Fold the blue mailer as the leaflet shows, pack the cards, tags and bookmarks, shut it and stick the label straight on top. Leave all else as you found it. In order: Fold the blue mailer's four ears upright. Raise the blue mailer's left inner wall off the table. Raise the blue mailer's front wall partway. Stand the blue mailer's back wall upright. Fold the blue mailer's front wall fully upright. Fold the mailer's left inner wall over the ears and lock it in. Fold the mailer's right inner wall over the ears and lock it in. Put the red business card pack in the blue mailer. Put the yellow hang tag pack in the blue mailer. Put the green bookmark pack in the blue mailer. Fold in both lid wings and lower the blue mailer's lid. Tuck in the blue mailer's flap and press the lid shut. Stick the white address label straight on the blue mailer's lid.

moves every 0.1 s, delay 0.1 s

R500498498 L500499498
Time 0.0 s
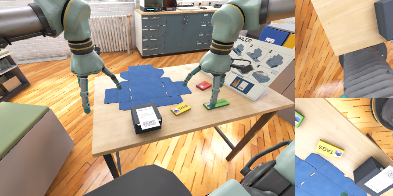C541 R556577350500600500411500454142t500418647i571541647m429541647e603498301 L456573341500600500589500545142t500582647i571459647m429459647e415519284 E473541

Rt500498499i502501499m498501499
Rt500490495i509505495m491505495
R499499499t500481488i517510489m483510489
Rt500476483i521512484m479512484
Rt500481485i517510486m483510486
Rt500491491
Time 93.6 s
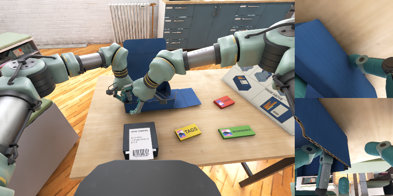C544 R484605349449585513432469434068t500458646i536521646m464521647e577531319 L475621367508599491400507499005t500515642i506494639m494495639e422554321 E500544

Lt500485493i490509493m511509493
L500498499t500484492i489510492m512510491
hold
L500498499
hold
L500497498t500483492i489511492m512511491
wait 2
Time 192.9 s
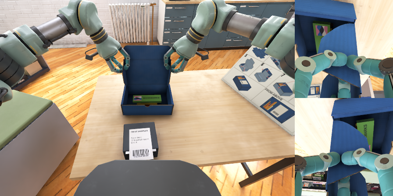C544 R527581378459591510440482422008t500485642i510499640m491505641e592534315 L474581378540591511439517578004t500512642i510502641m491496642e409542316 E500544

R497499498500505499500t500507498i490500497m508495496 L505499499500495501500t500493498m511505494
R497499499 Lt500493497i487500494m512506493
L504500498500498500500i487500494
R497500499500500500500t500508497i490500496m510495495
hold
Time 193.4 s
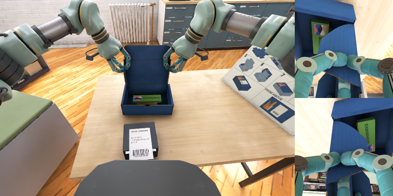C544 R526581379461591513435483426006t500486643i509499640m491505642e592533315 L474581379538592513434517574004t500511643i509502642m492496643e410541316 E500544

Rt500508497m511494495
Ri490500496m511494494
R497501498 L503501498
R497504498 L503503499
R498506497503499500500t500509496i489500496m511493493 L503505497503501499500
R498507494509499500500 L502506494509501500500
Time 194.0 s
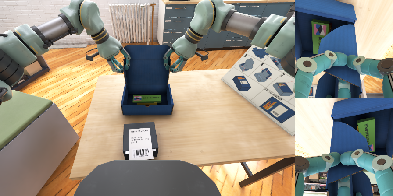C544 R526581379461591513435483426005t500487643i508498641m492505642e592533315 L474581379538592513434517573004t500511643i509502642m492496643e409541316 E500544

R499509488514499500500 L502509488514501499500
R499513481518499502500m512492493 L501513481518501499500
R498516477519499502500 L501516477519501498500
R498515477518499502500m512491492 L502515477518501498500i488501495m512509492
R498514478517498502500 L502514479517501498500i488500495
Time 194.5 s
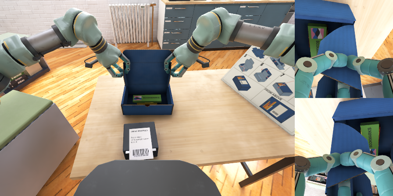C544 R527584375461587530435497424003t500489643i507497640m492506643e603536310 L474584374539587531435502576003t500510642i508503641m492495643e399547311 E500544

R498514480516498502500i489501496 L502514481516501498500
R498515481516498501500t500508496i489502496m512490492e518513489 L502515482516502499500t500493497
R497516482516499501500e515515491 L502517483516502499500
R497517483516498501500e513516492 L502518483516502499500m512510492
R497518483516498501500 L502518483516501499500
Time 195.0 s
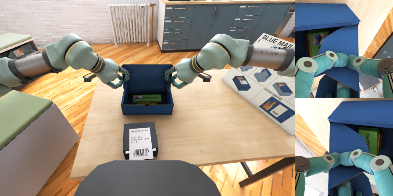C544 R527589367460576551435515425003t500489643i507497641m492506643e613541304 L474589367540576551435485575003t500511643i508503641m493494643e389554305 E500544

R497515486514498501500m512489491 L502515486513501499500i487500494
Rt500509496 L502510491508501499500
Ri489503496 Lt500492496m511511491
hold
R498501498
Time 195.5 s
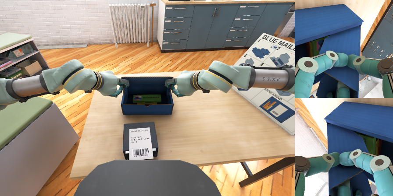C544 R527594363458566563436528428003t500488644i507497641m492505643e616547302 L474593363541566563435472571003t500511643i508504641m493495643e385561301 E500544

Ri488503496m513489490
R497501497m513488490 L502501497
R497501493i488504496 L502501493m512511491
R497501488 L502501488i487499495
R498500484 L502501484t500491496i487498495
R498500483 L502501483
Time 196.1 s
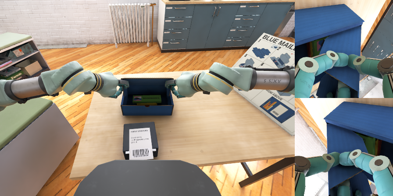C544 R527594361458566563436528428003t500488644i507497641m492505643e617547301 L474594360541566563435472571003t500512643i508504642m492496643e384561300 E500544

R498500487i488505496 L502501487
Li486498494
Lm513511490
Rm513488489
hold
Ri488506496m513487489 Li487498495
Lt500495498i494500498m507506496
Lt500499500i499500500m501500500
Lt500501500i501499500m499499500
Lt500503500i502498500m498498500
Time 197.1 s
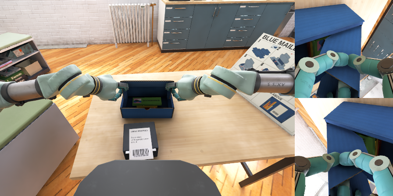C544 R527594357458566563436528428003t500488644i506497641m492504643e618547300 L474594357541566563435473571005t500513644i508504642m492496644e383561299 E500544

Ri488507497 Lt500503500i503498500m497498500
Lt500509501i510491502m491495501
Rm513487489 Lt500512502i514488504m490494502
Lt500512502i515486504
L500499499t500503501i512486503m494496501
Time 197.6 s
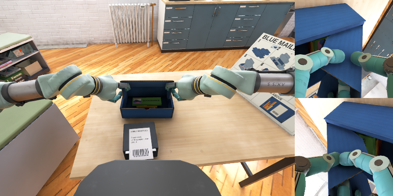C544 R526594357458566563436528428003t500488644i506497641m491504643e618547300 L475594357542566562436473572023t500522645i518499643m484491645e383561299 E500544

Ri488508497 Li507487502m495497501
L501498497t500500501i505487501m494497501
L502497493t500501500i502489501m494497501
Rm514486488 L502494483497500500500t500504500i502489501m492496501
L502489468490500500500i500493500m496498500
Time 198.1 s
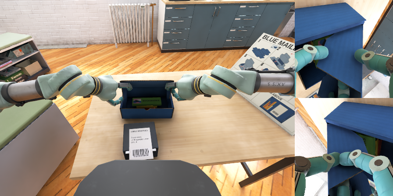C544 R526594357458566562436528428003t500488644i506497641m491504643e618547300 L475594356542566562436473572044t500527647i531482647m476486647e383561299 E500544

L494485465489504502500t500510500i505492499m493496500
Ri488509497 L482481475494510505500t500514500i508498499m490494499
Rm513486488 L470480489501516507500i506502500
L465479497505519508500i503505500m495497500
L467478499506521508500
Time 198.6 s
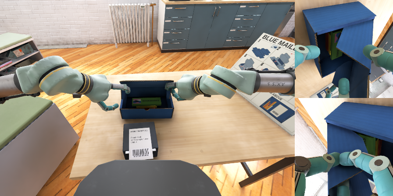C544 R526594357458566562436528428003t500488644i506497641m491504643e618547300 L471588346544573552444477580069t500541647i537475646m464479646e378555295 E500544

Rm514486488 L472476499506521508500
L479472499507521508500i499501500e489484483
L486469499508521507500e493482488
L494466498508521507500e497484495
Ri488510497 L500463497508521506500e502484501
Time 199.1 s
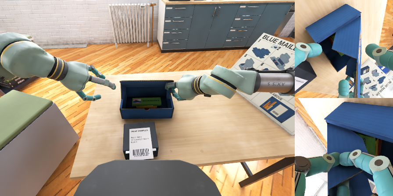C544 R526593357458566562436528428003t500488644i506497641m491504643e618547300 L460578346550574545474463589071t500543647i538478646m462478647e371549284 E500544

Ri488510498 L506462496509521506500e506484506
L509461497509522506500
Rm513486488 L512463498509521506500
L516468499509521506500
L520475501509521506500
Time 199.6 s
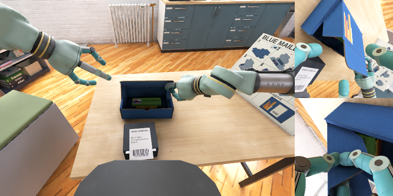C544 R526594357458566562436528428003t500488644i506497641m491504644e618547300 L461563345556574537506451587070t500543647i538478646m462478647e373542286 E500544

Ri488511498m514486488 L525483503510521504500
L530490506511520503500
R500501499 L534497509512520502500
L537501510512520502500
Ri489511498 L538503511511520502500
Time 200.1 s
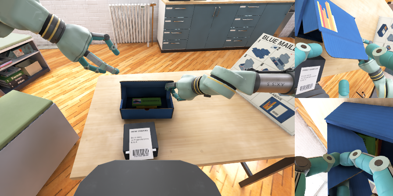C544 R526594357458566562436528428003t500489644i506497641m491504644e618547300 L473556346562573530535440572070t500543647i538478646m462478647e380538294 E500544

L539503510511520502500
L539503510512520502500
L539504510512520501500
L538504511512520501500
L538503511512520501500
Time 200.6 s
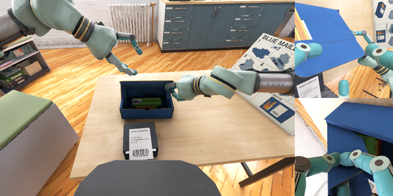C544 R526594357458566562436528428003t500489644i506497641m491504644e618547300 L489558351568570523555432548070t500543647i538478646m462478647e392540305 E500544

L539503511511520502500
L539503510511520502500
L539504510512520502500
L539504510512520502500
L539504510512520502500
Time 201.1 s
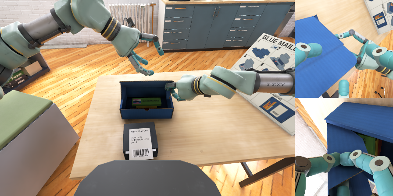C544 R526594357458566562436528428003t500489644i506497641m491504644e618547300 L506559356571569513567428517070t500543647i538478646m462478647e406541315 E500544

Rm514486487 L532505509510517501500
L519510505
L507510501
Ri489510499 L500507499
hold
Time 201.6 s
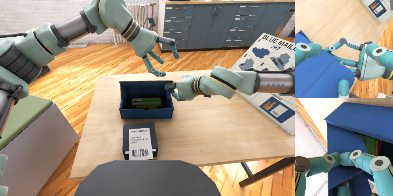C544 R526594357458566562436528428003t500489644i506497641m491504644e617547300 L518563359572569506569428494070t500543647i538478646m462478647e418542320 E500544

hold
hold
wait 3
L499498500
hold
hold
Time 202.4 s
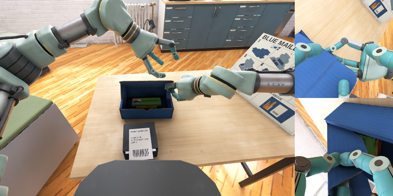C544 R526594357458566562436528428003t500489644i506497641m490504644e618547300 L518564359572569506569428494070t500543647i538478646m462478647e418543320 E500544

L499499499
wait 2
Rt500504498i496503499m508492494
Rt500501500i499500500m501500500
Rt500499500i501501500m499501500
Rt500498499i502502500m497501500
Rt500497499i503503500m497502500
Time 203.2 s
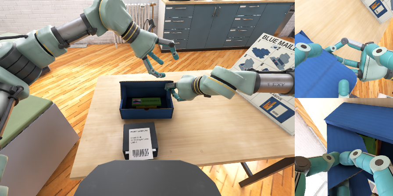C544 R526594357458566562436527428006t500487645i507497641m490505644e618547300 L518564359572569506569428494070t500543647i538478646m462478647e418543320 E500544

Rt500492501i510509503m492505501
Rt500492502i514512505m492505502
Rt500493502i515514505m493505502
Rt500496501i512513504
Rt500497501i508512503
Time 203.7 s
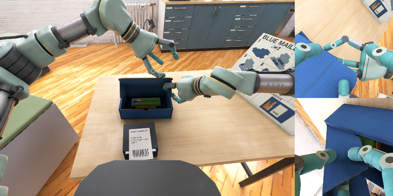C544 R526594357458566562437527428030t500477646i523509645m480511646e618547300 L518564359572569506569428494070t500543647i538478646m463478647e418543320 E500544

R499498497t500496501i507511502m496502501
R498497493i504509501
R497494482497500500500t500495500i504507500m495503500
R497489468490500500500i501502500e501486497
R507489465486499504500t500492500i502498499m493505500e512486485
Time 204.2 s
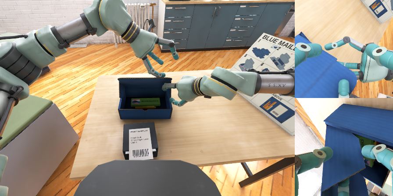C544 R526594355458567561437527427045t500472647i531522648m476513647e618547300 L518564359572569506569428494070t500543647i538478646m463478647e418543320 E500544

R523492475486497510500t500485500i508500499m487508500e530500467
R538497489487495516500t500478500i514505499m481511500e542513452
R546499498489495520500t500475500i520510500m477513500
R547501502490495521500t500475500i522513500m476514500 Lm499500500
R544504505490495521500t500476500i524513500m476514500
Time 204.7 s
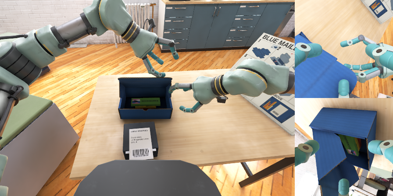C544 R536591346445570546438503421086t500448647i544526647m456525647e630547286 L518563359572569506569428494070t500543647i538478646m463478647e418543320 E500544

R539508511490494520500t500483500i518510499m482510499
R534514518489494520500t500490500m490506499
R525516523489493519500t500493499
R512515525488493519500
R496510526488492518500t500498499 Lm499499499
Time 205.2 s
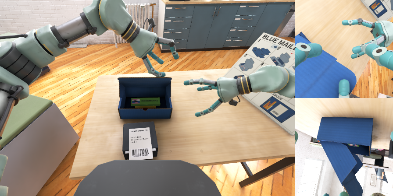C544 R552596351423556530448472419142t500421647i569540647m431540647e636557275 L518563360572569506569428494070t500543647i538478646m463479647e418543320 E500544

R482506526488492518500
R471502526487492517500t500501500
R465500526487491517500 Lm499499500
R462499526487491516500
R461499526487491516500 Lm499499501
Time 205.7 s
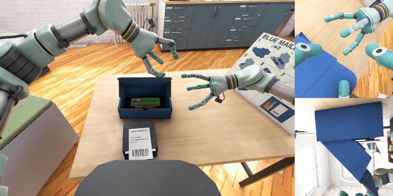C544 R545599362408538510469446422142t500420646i569540647m431540646e625567291 L517563359572569506569428494070t500543647i538478646m462479646e418543320 E500544

R467499520489493513500
R479498512493496509500
hold
Lm500499500
Lm500499500
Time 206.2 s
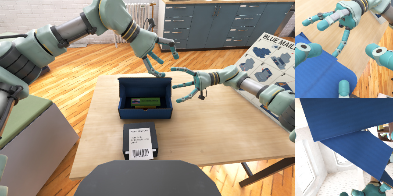C545 R534598370402522497487431429142t500420646i569540647m431540646e610573304 L518563359572569506569428494071t500543647i538478646m462478647e418542319 E500544

hold
hold
Lm500501500
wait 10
R483499497
R468499495
R462499494
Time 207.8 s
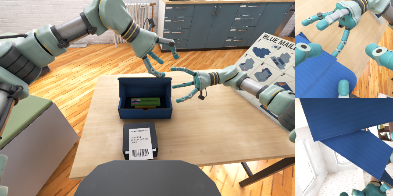C544 R533598370402521498487431429142t500420646i569540647m431540646e610574304 L518563359572569506569428494070t500543647i538478646m462478647e418543319 E500544

R469498495 Lm500501500
R480498495
R487498496 L499499497
R493498496 L496503489502500500500m500499500
L492508481504500500500
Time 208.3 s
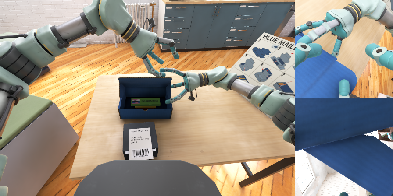C544 R521598368402522497487431429142t500420646i569540647m431540646e608575306 L518563359572569506569428494070t500543647i538478646m463479647e418543319 E500544

L492513478504500500500
L495517481504499500500
L498522486m498498500
Ri498501501 L499527490501500500500e494515499
L500529496499500500500m498497500e497516500
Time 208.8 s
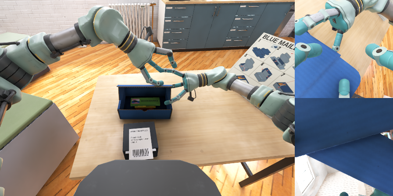C544 R520598368402522498487431428142t500420646i572539646m431540646e608575306 L516569352572569510570429491069t500543647i538478646m464480647e412546318 E500544

Ri495502501 L500530502496500500500m498496500
Ri493502502 L500528508494500500500
R499496499t500505502i492504503m504497502 L500526512493500500500m497492501
Rt500511503i484500505m511494503 L500523514493500500500m495491502
R500496499498499499500t500517505i475495508m518489505 L500519514494500500500m495490502
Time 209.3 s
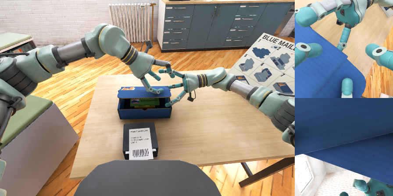C544 R520599368402521498487432427142t500418646i579538643m431540647e607576306 L516580354572569506569428495067t500543647i538478646m464486645e412552318 E500544

R503499499498492498500t500514504i479491507m517490504 L500512511496500500500m496490501
R507500499499484499500t500507501i489495504m508495501 L499508507497500500500m498492501
R509500499499479500500t500501499i498499501m498501499 L499505503
R509500499500478500500t500497498i504503499m492505497 L499503501m500495500
R507498499500483500500t500489497i509505496m484509496 L499505496503500500500m501497500
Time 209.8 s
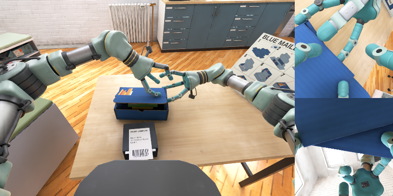C544 R522599368404522483497431427114t500433650i559534651m448530651e600574311 L515586358572570500570428501073t500543647i538478646m460476647e415556319 E500544

Rt500486497i509506496m485509496 L500511491506500500500
Rt500490498 L500516487511500500500m501498500
L500517486514500500500m501499500
Rt500501500 L500517487515500500500
Ri501500500 L500518487514500500500m501500500
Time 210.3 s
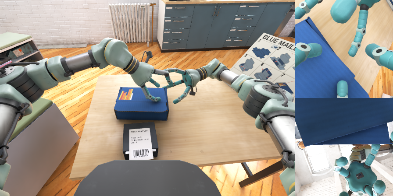C544 R525598368408522469508431428142t500419646i569540647m431540646e589571317 L516592355571569509570429492071t500543647i538478646m462475647e410559317 E500544

L500517485m500501500
L500515483504500499500
L500511485500500499500m498500500
Lm497500500
Lm496499501
